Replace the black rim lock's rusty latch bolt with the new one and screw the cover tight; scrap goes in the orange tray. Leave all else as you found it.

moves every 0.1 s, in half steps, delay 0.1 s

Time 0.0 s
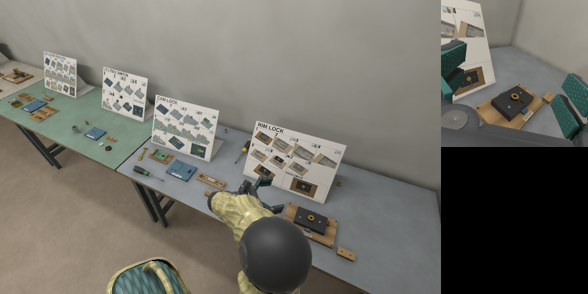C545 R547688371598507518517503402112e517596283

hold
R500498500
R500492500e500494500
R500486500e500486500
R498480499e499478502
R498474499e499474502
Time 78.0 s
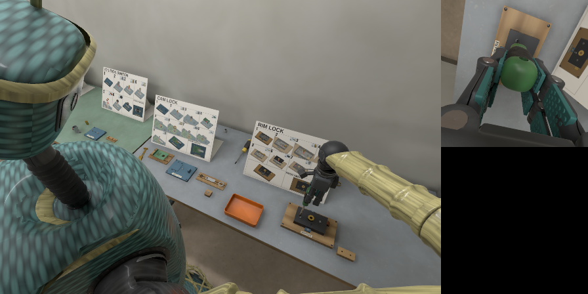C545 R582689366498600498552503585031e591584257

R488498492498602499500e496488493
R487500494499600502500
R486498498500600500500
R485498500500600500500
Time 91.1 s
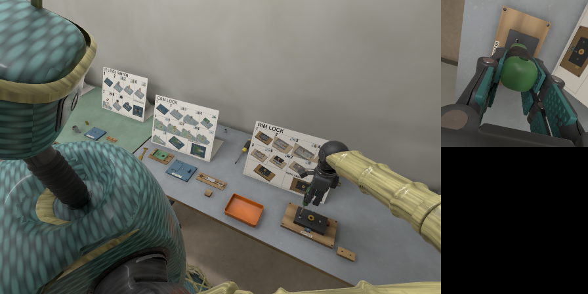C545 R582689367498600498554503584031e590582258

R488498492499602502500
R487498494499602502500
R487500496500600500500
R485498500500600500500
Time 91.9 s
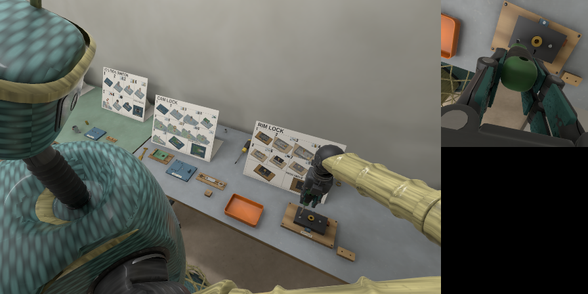C545 R577689365498600502587503451031e587573258

R489498509500600500500
R492498512500600500500
R494498513500600500500
R498498514500600500500e485472531
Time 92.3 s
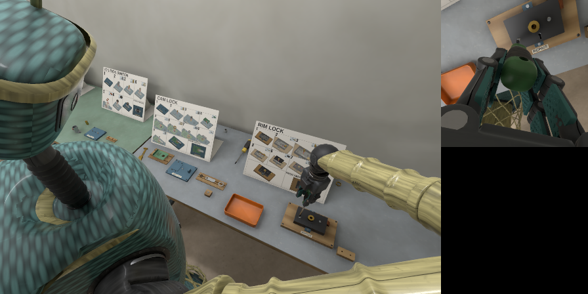C545 R575689367499600503530503405031e585566264

R499498510500592500500e485474529
R500498508500556500500e491482518
R499498502500520500500e498496508
hold
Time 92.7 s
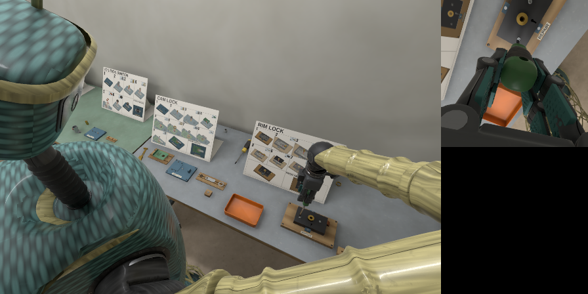C545 R575688369501600503470503405031e582561269

hold
hold
hold
hold
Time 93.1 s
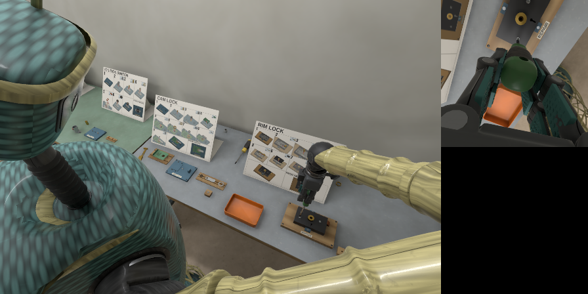C545 R575689369501600503468503405031e582561269

R498498499
hold
hold
hold
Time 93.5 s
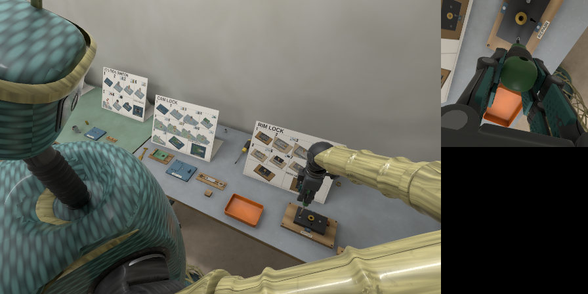C545 R575688369501600503468503405031e582561269

R502504501
R504510499
R504512499
R502510499498494499500
R499508496501458498500
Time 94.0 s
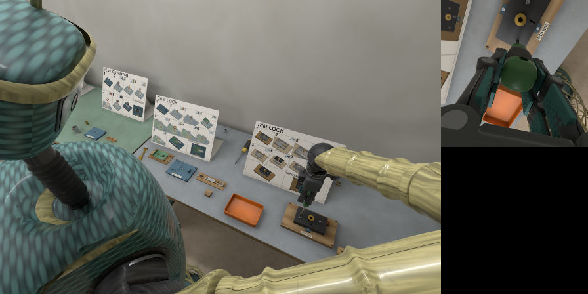C545 R575690369501600503468503405031e582562270

R499506489501418498500
R504506487500400500500
R506506487500400500500
R507506490500400500500
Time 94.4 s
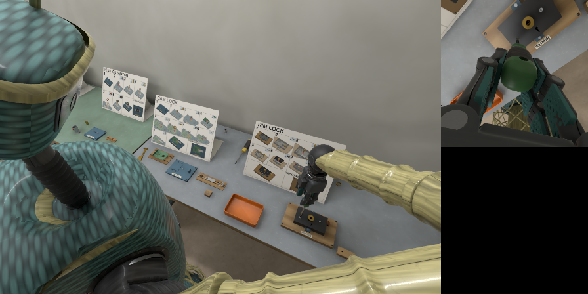C545 R575690367500600503518503402031e585566265

R507508492501400498500
R509508492500400500500
R510506495500400500500
R511506497500400500500
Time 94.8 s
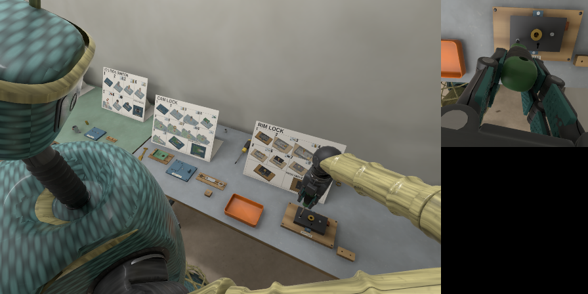C545 R577690365498600502579502439031e587572260

R513508500500400500500
R512508501502400501500
R512508503502398501500
R511508505502398501500
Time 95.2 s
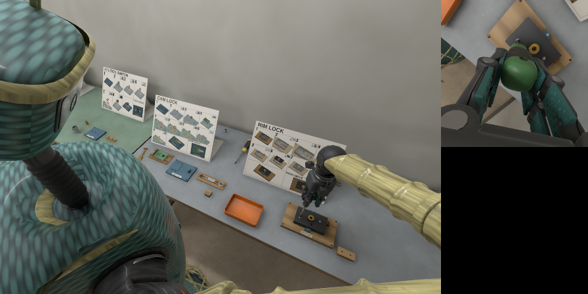C545 R580690364497600500600503509031e589577258

R510508507500396500500
R507508511500396500500
R505506512500396500500
R505508512502394501500
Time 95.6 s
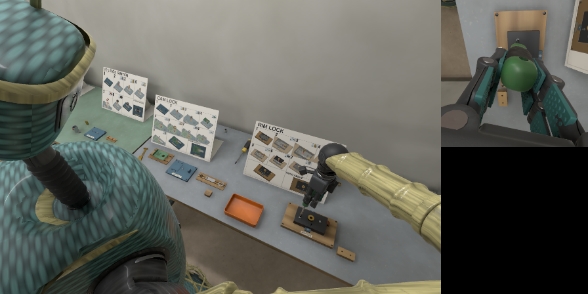C545 R582690366498600497566503575031e590581259

R502508513501394502500
R500508515500396500500
R496508513500394500500
R492508512500392500500e505520504
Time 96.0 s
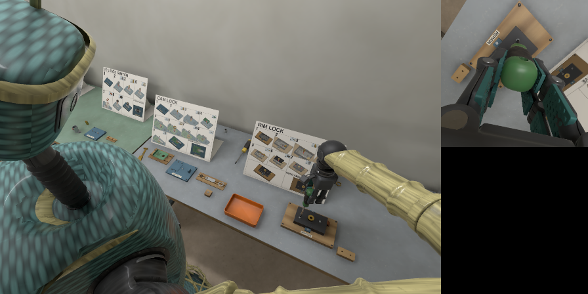C545 R583690369500600497493503600031e591584261

R490508512500390500500e505522504
R489508509499390502500
R488508507499392502500
R486508504499392502500
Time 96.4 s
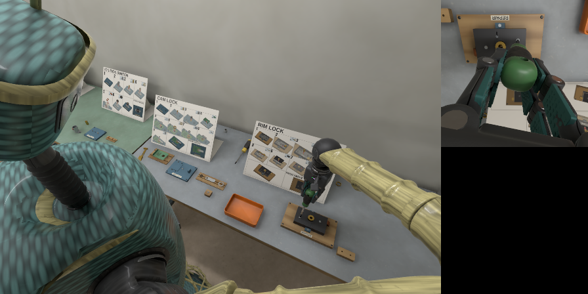C545 R581690371503600497423504564031e591587262

R489502503499418502500
R496492501499462502500
R502488499500520500500
R507490498500572500500
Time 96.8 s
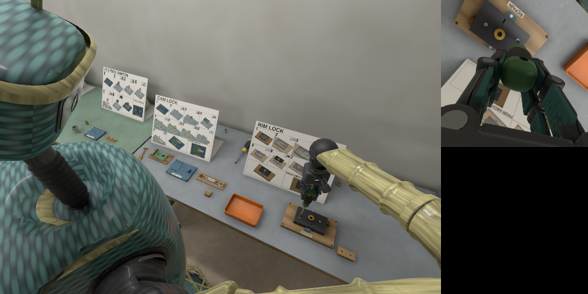C545 R579690372503600499401503513031e592588261

R509494497500598500500
R510498495500606500500e499492498
R511500493500608500500e499494496
R507500490500608500500e498490493
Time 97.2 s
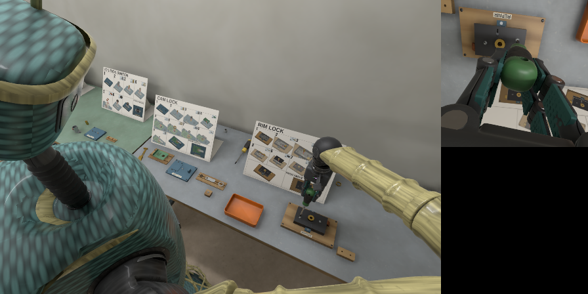C545 R581688371502600498429503570031e591585261

R503498488500606500500e497486491
R500498487500606500500e497488491
R500498487499604502500
R498498487499604502500
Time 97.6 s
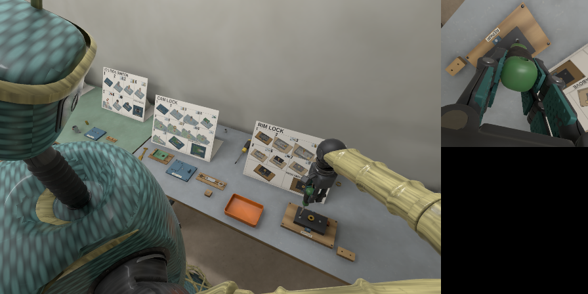C545 R582688368500600497501503600031e590583260

R495500488500602500500
R493500489500602500500
R490498491500604500500
R488498492499604502500
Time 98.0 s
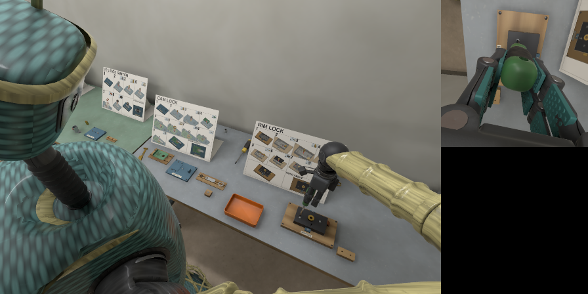C545 R582689366498600498570503571031e589579258

R487498496499600502500e494484498
R486498498500598500500e494482498
R485500500500600500500e493480504
R485498502500600500500e491476510
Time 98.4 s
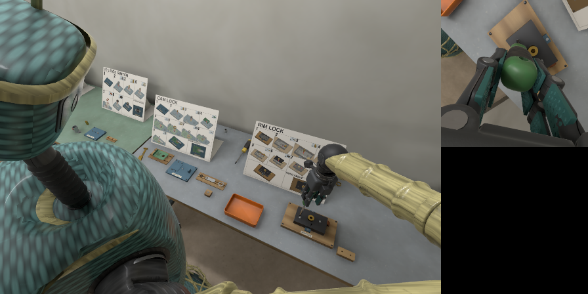C545 R579688365497600500600503503031e588575257

R486498504500600500500e491476516
R488498507500598500500
R489500507500598500500
R491500510499598502500
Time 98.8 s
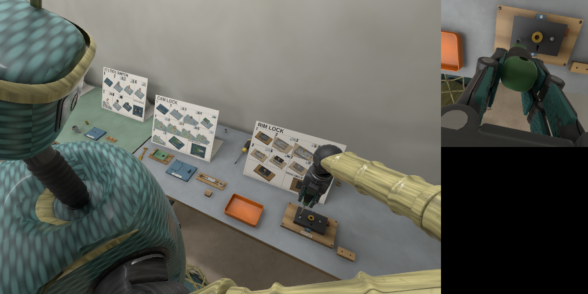C545 R576688365498600503575503434031e586570260

R492498512500600500500
R496498513500602500500
R496500513500602500500
R499498512500590500500
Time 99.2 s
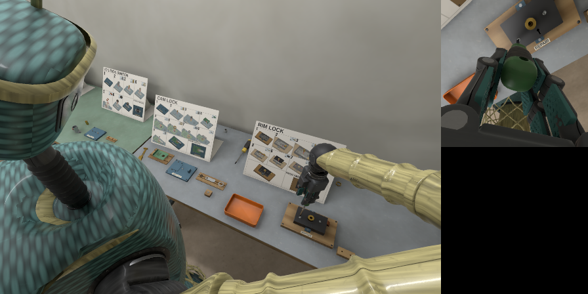C545 R575689368500600503510503401031e583563266

R500498506500552500500
R499498502
hold
hold
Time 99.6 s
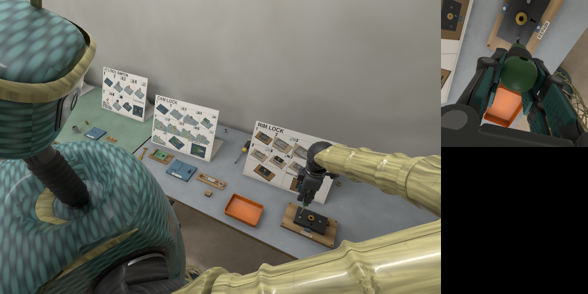C545 R575688369501600503468503405031e581559271

R501504498
R502508499498500499500
R502510499
R502510499500494500500
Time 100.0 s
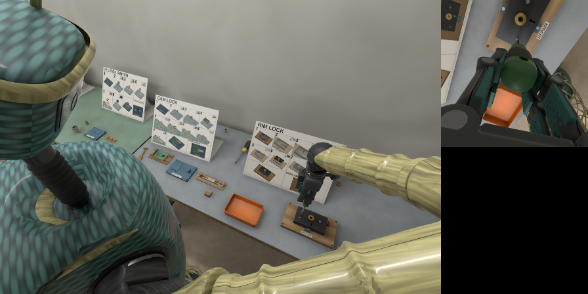C545 R575689369502600503468503405031e581559271

R500508494500458500500
R499508489500418500500
R502508486500400500500
R504508487500400500500
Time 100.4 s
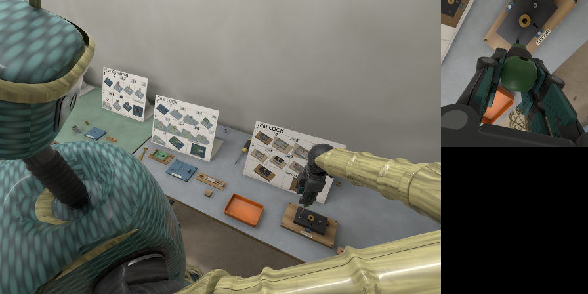C545 R575690368501600503498503400031e583562268

R505508489500400500500
R507508492498400499500
R511508493500400500500
R512508493500400500500
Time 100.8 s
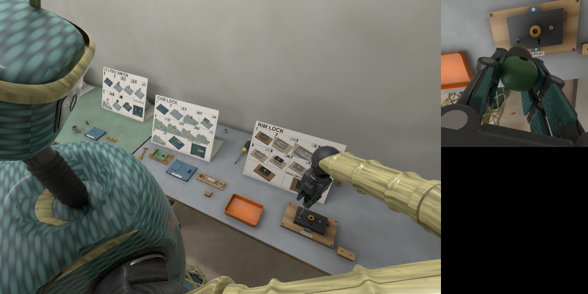C545 R576690365499600502567503425031e586569262

R512508495500400500500
R513508500500400500500
R512508501500400500500
R512508503500400500500
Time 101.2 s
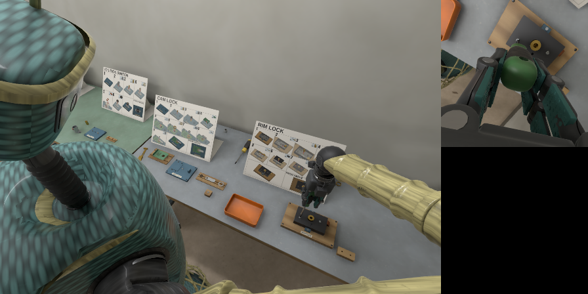C545 R579690364497600500599503490031e588575258

R511508505500398500500
R508508507500396500500
R508508509500396500500
R507508511500396500500
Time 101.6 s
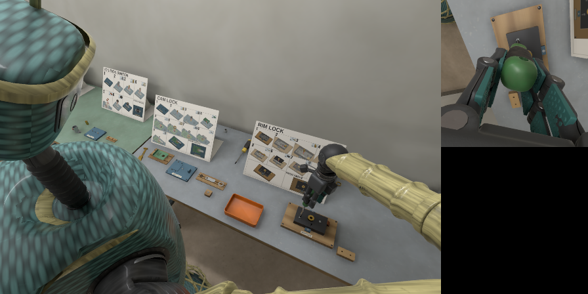C545 R582690365498600498579503561031e589579258

R505508512500394500500
R502508513500392500500
R498508514500390500500
R496508513500390500500
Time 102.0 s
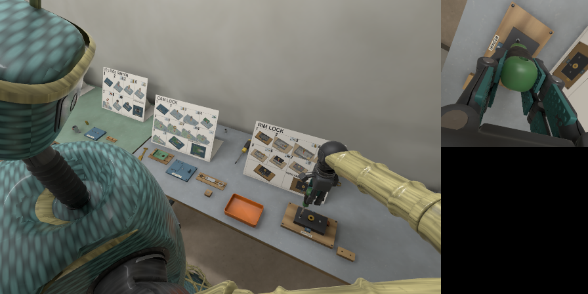C545 R583690368500600497513503599031e590582260

R494508513500390500500e505524510
R490508512498392499500
R489508509500392500500
R488508507499390502500
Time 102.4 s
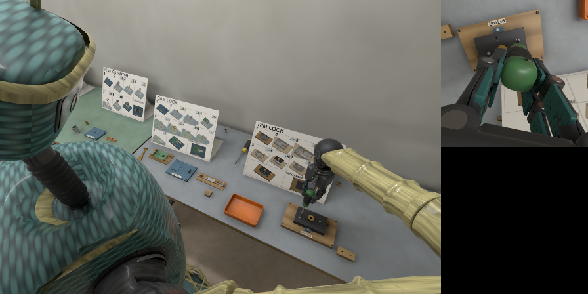C545 R582690371502600497437504578031e591585262

R488508505499392502500
R489502503500424500500
R494492500500466500500
R498490501
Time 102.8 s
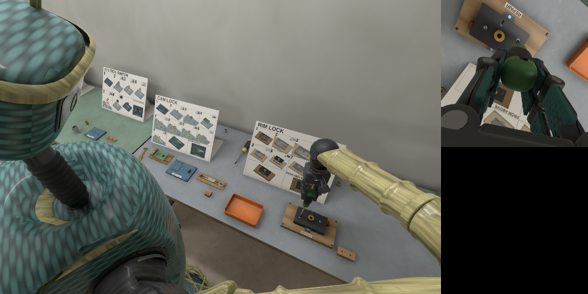C545 R579690372503600499402504518031e592587261

hold
hold
hold
R504472495503502497500
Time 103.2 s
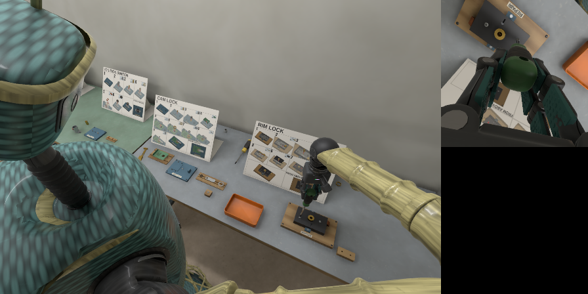C545 R579689372503600499401503514031e591587261

R510450488506506493500
R526456476512512489500
R547478468517516486500e496500430
R573494465519516485500e497514420
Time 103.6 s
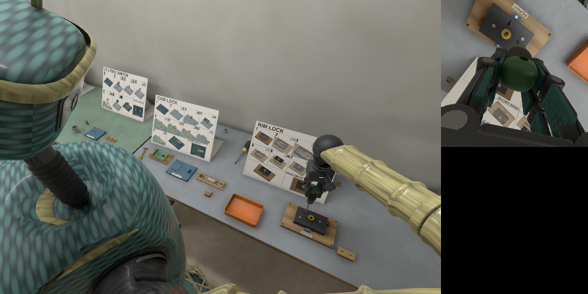C545 R582681369508600504402508519031e590583255

R591502466521516485500
R600506465521516485500
R600506465521516485500
R600510465521516485500
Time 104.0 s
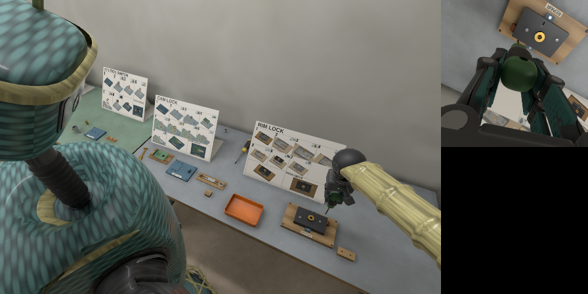C545 R601681362520597517406514532031e589586238

R601514463523516486500e491538431
R601518461525516486500e490544428
R599520460527516485500e488544434
R601520463527516485500e488542442
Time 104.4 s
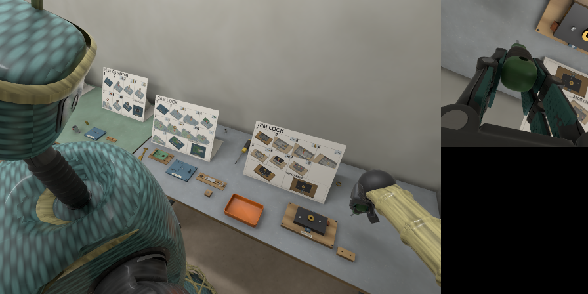C545 R622684353532590529413516546031e587594223

R599522467527516487500e489544451
R599524467528514490500
R599528467529514488500
R589538466529514488500
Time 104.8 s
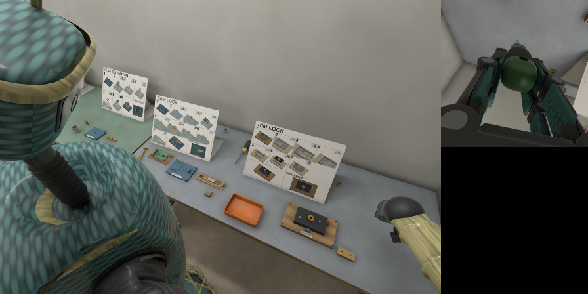C545 R644689345544580542420513558031e585603213

R572550467531514488500
R550568471530512490500
R528582475528510491500
R511582484521508494500e497562495
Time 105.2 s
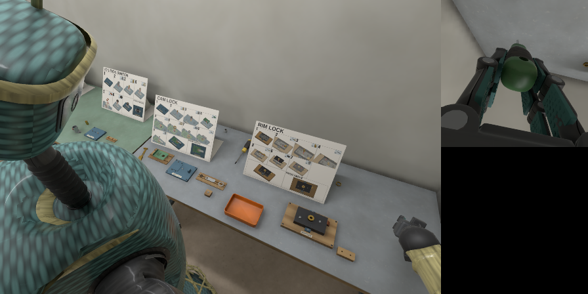C545 R661700338554566553427506568031e583615207

R499572489514506496500
R491552495507502498500
R488538492
R486532490
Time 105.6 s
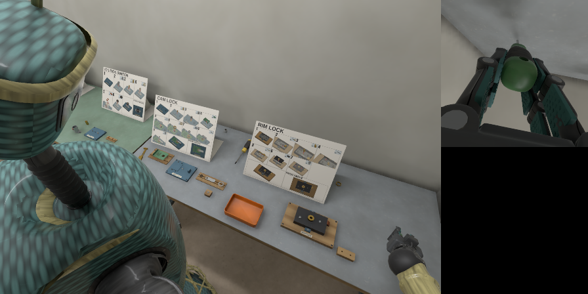C545 R662716335558558557430500571031e582626206

R483544487
R482556484
R483564487
R486562492
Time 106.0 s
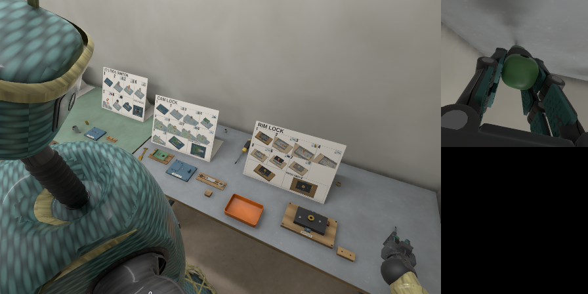C545 R659722332560553559430500571031e580635202

R491548495e502518509
R492536498
R494528498
R496516499
